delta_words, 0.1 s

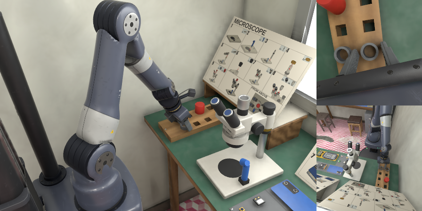R 63 726 900, 34 91 24, 56 0 -83, 51. Base. Camera 766, -3 57 82, 100 6 0

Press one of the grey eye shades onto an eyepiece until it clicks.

R near 1 B500500500
